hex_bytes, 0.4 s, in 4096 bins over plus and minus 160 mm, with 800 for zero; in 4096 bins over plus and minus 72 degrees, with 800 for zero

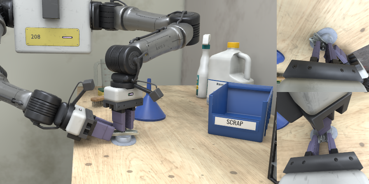R -77 251 748, 90 39 18, 20 0 -98, 27. L -35 236 757, 0 100 0, -71 0 -71, 19. Camera 277, 0 19 98, 100 -2 0

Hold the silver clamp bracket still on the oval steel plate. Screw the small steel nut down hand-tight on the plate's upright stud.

800800800800800800C508008008008008007FDE6A
